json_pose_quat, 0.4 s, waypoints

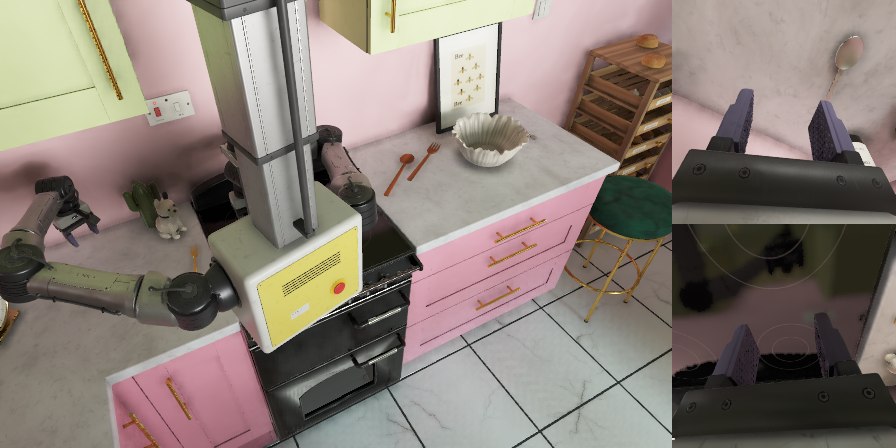R 354 -70 118, 0 0 -100, 16 99 0, 56. L 596 367 142, -1 0 -100, -27 96 0, 56. Base. Camera -648 329 1055, 59 -42 -69, -62 -79 -5
{"right": {"position": [0.354, -0.070, 0.118], "rotation": [0.001, -0.082, -0.997, 0.002], "gripper": 0.056}, "left": {"position": [0.596, 0.367, 0.142], "rotation": [0.004, 0.135, -0.991, 0.001], "gripper": 0.056}, "base": [0.000, 0.000, 0.000]}

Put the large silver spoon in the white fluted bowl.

{"right": {"position": [0.363, 0.075, 0.111], "rotation": [-0.001, -0.166, -0.986, 0.002]}, "left": {"position": [0.640, 0.480, 0.042], "rotation": [-0.001, 0.158, -0.987, -0.001]}}
